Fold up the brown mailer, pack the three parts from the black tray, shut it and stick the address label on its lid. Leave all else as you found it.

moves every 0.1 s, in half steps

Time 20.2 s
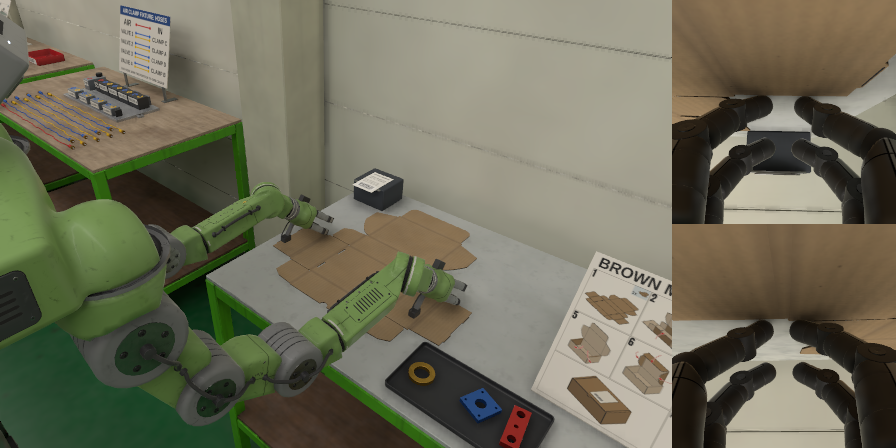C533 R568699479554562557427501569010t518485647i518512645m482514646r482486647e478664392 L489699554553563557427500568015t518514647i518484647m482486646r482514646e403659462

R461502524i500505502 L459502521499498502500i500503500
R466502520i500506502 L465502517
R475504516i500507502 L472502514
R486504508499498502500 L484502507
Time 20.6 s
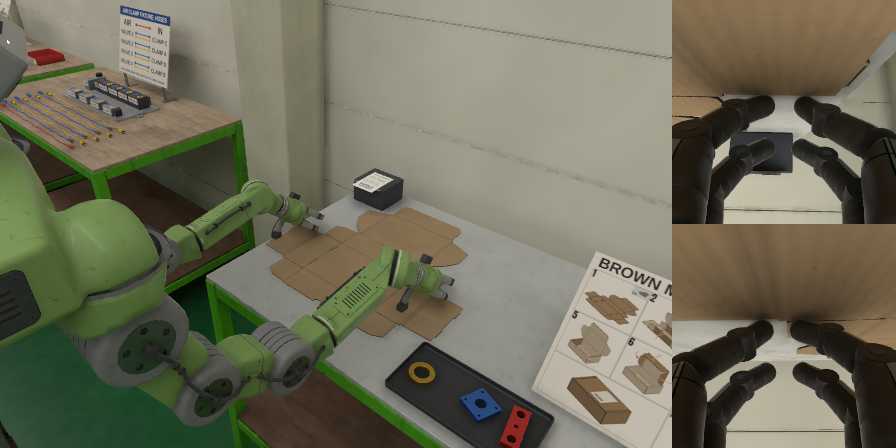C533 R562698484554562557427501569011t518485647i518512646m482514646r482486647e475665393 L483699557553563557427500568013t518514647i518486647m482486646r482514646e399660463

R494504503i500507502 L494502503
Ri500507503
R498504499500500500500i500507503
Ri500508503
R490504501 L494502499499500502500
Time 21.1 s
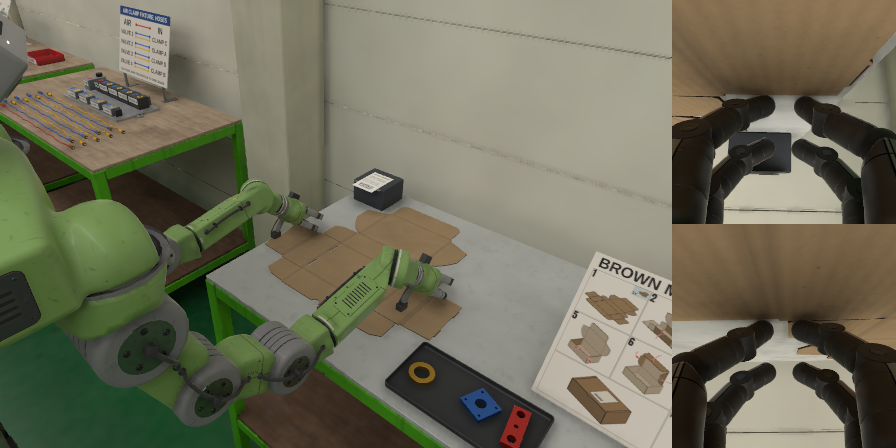C533 R562698484553563557427500568012t518485647i518513646m482514646r482486647e475665393 L483699557553563557427500568013t518514647i518486647m482486646r482514646e399660463

R481504506499500502500 L490502497
R476506507 L489500496499498502500
R476506507497498501500 L489500494
R482506504 L494500494499500502500
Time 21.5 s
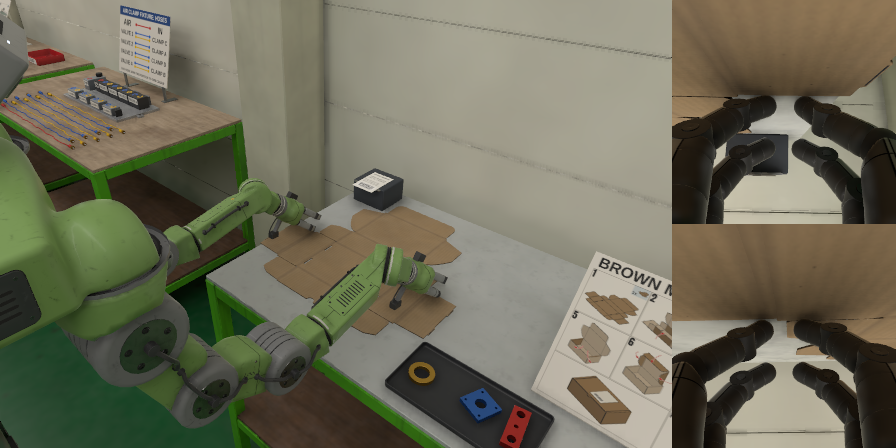C533 R558698485553563557427500568014t518485647i518515647m482514646r482486647e473666393 L481699557551564557426500567012t518514647i518487646m482486646r482514646e398661462

R490506501 L496500498
R496506500499500502500 Li500499500
hold
L498500499
R485506490496500503500 L489500487496500503500i500499500
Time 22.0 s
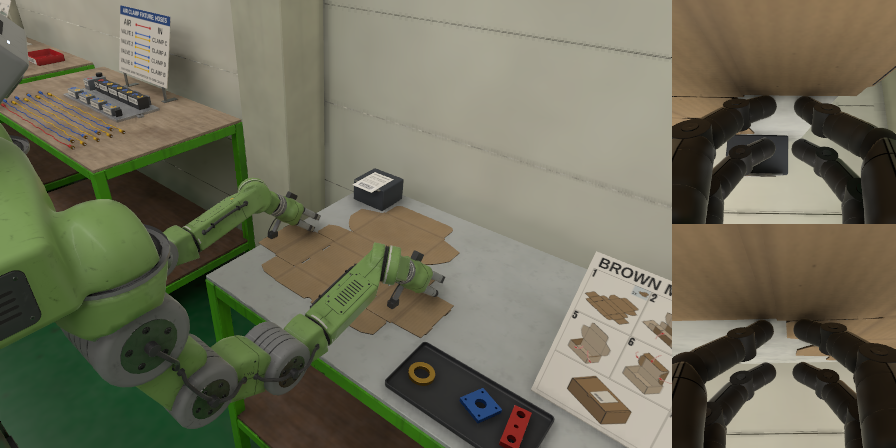C533 R557698486552564557427500568014t518485647i518515647m482514646r482486647e472666393 L480699556551565557426500567012t518514647i518486646m482486646r482514646e398661462

R469506474492498507500 L472500471493500505500i500498500
R458506463491498509500 L464500462492500507500
R457508462489500508500i500504501 L462500461491500509500
R458508463489500508500i500503501 L462500461491500509500i500498501
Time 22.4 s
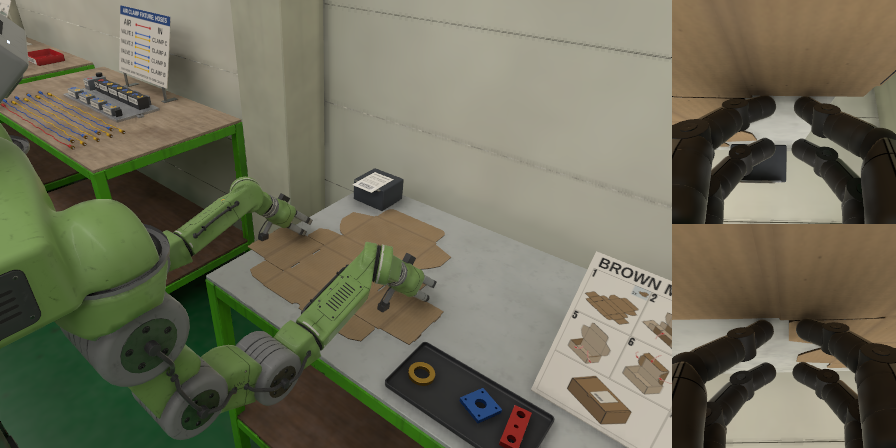C533 R550698479549569553426500568016t518485647i518517647m482514646r482486647e468668390 L473699550548570553426500567013t518514647i518486646m482486646r482514646e394663458

R461508463490500510500 L465500460491500509500
R460508460490500510500i500502501 L465500460491500509500
R461508458489498508500i500501501 L465502460491500509500
R460508460489498508500 L463502459491500509500i500498501
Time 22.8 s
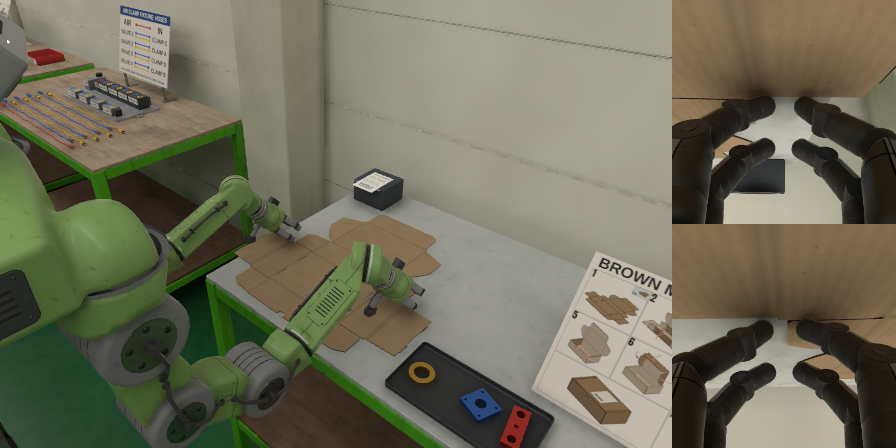C533 R541698472545575549426500568015t518485647i518517647m482514646r482486647e464670385 L466699541543576548426500567013t518514647i518486646m482486646r482514646e390665452

R462510461488500509500i500501501 L463502459491500509500
R462510461490500510500i500501501 L465502460491500509500
R463510459490498510500 L465502460489500508500
R463508459489498508500i500502501 L463502459489500508500
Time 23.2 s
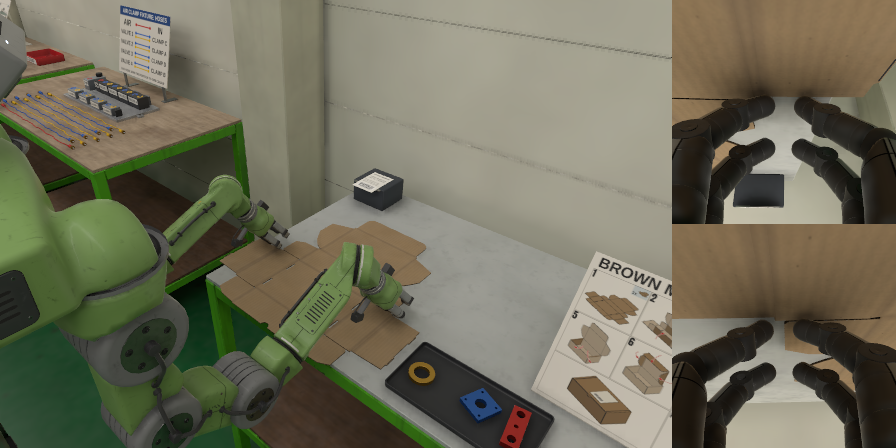C533 R533699464540581544426499567013t518485647i518515647m482514646r482486647e460671381 L457699533539581543426500567013t518514647i518485647m482486646r482514646e385666448

R463510459489500508500 L463502459491500509500
R460510460489500508500 L465502460491498509500
R460510460488498509500i500502501 L464502462491498509500
R470508467491498509500i500503501 L472502468492500507500
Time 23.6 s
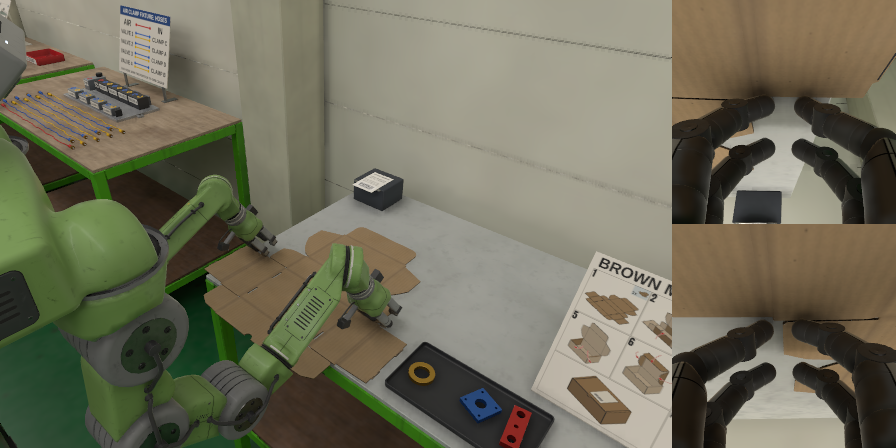C533 R525699456535585538426500567012t518485647i518513646m482514646r482486647e456672377 L449699524534586538425500566013t518514647i518485647m482486646r482514646e381666443

R479508477493500505500 L480502478494502506500
R485508482495500504500i500504501 L485502485495500504500
R487508486495500504500 L487500486496500503500
R491508488i500505502 L490500490
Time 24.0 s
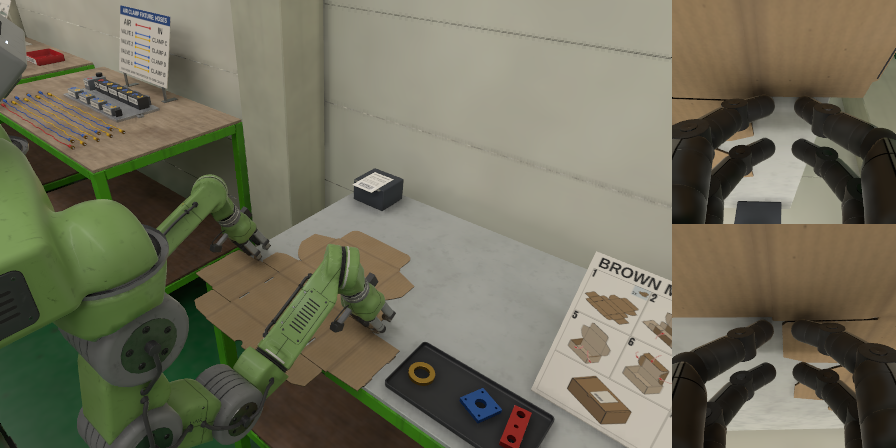C533 R522699452532588536426500567012t518485647i518513646m482514646r482486647e454672375 L446699520531588535425500567013t518515647i518485647m482486646r482514646e379666441

L496500495499500502500
hold
Ri500505502
Rt500499500i500507502m500502500r500499500 Lt500501500i500498501m500498500r500501500
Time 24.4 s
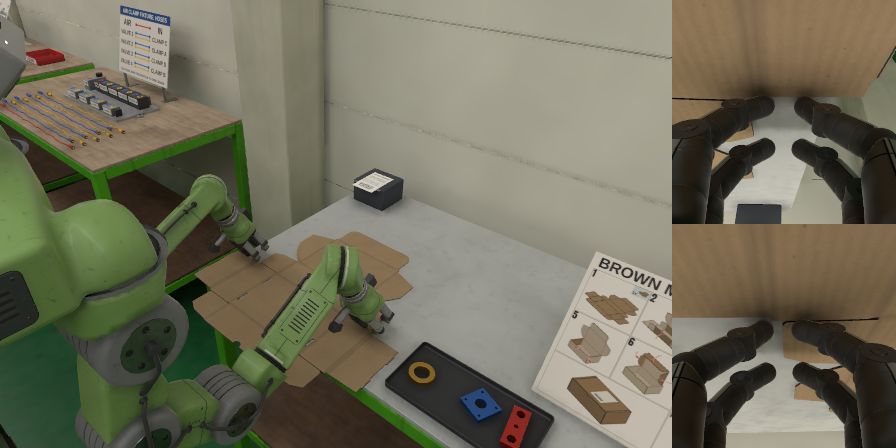C533 R521699451532588535426500567012t518485647i518514646m482514646r482486647e454672375 L445699520531589534425500567013t518515647i518485647m482486646r482514646e379666441

R498494499t500493500i500513502m500507500r500493500 L502476488499500502500t500507500i500492500m500493500r500507500
R502474501t500488500i500521501m500513500r500488500 L506446472498500504500t500512500i500484500m500488500r500512500
R503456504t500489500i500522501r500488500 L510448444495500504500t500516500i500482499m500483500r500517500
R503450504t500493500i500507499 L510478412492500507500t500518500i500482500m500481500r500519500
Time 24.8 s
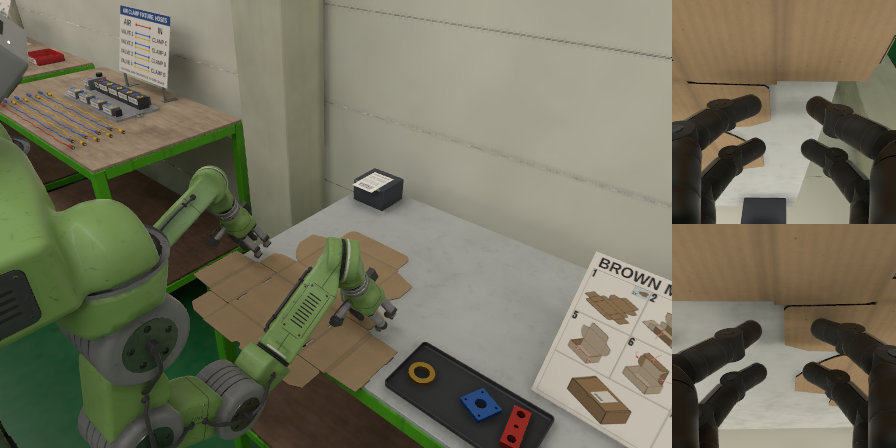C533 R521695452532588535426500567040t518475647i518531647m482524646r482476647e455670376 L446692513529590533425500566037t518526647i518473647m482475647r482524647e380663439

R508452507507516516500i500498499 L509498396488502509500t500518500i500483500m500481500r500519500
R518454510516540538500i500494499 L510502391487502511500t500516500i500485500m500483500r500517500
R522456510519552552500 L511504392487500511500r500512500
R522458510519556556500e530464512 L511506392488500509500e490494472
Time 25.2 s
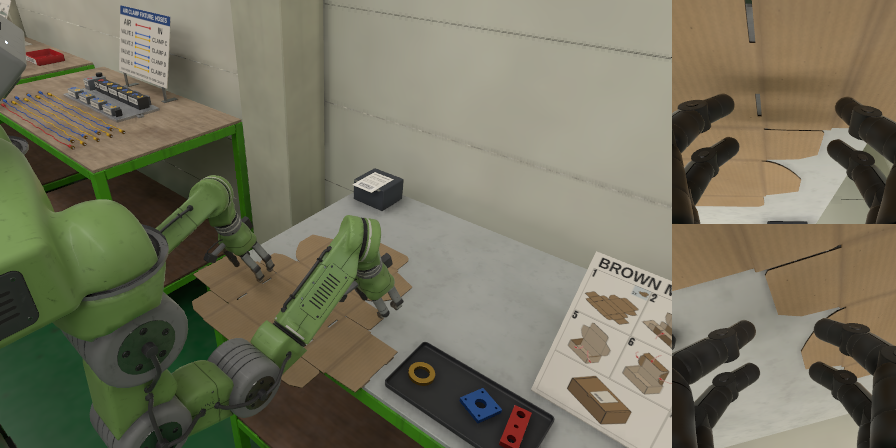C533 R524685454519591537447478582041t518472647i518529646m482527646r482472647e463661381 L448692490522594525426499567075t518546647i518455647m482455647r482545647e377661431

R522460510517558557500e529478509 L510506391488502509500t500502500e495502477
R522462510513558560500i500499500e532482513 L507504392485502510500e497500480
R521464512510556560500 L508502406488502509500e501500487
R521466512507556561500e532464508 L506502426490500506500e503496490
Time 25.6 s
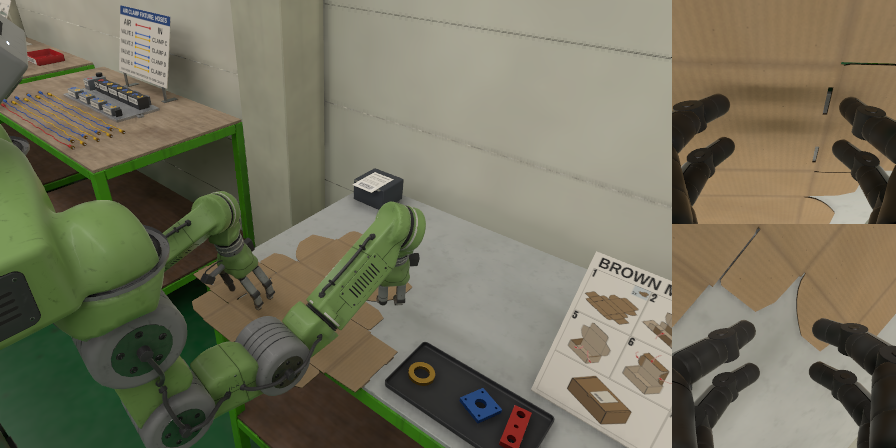C533 R528677456497590544501456590040t518472647i518528646m482527646r482472647e475652385 L450694468515597518426499567078t518547647i518453647m482453647r482547647e375661426

R519470511504556559500 L504502456494500503500
R520474509503556561500 L499502481
R519472511501556560500
R518476510499556561500
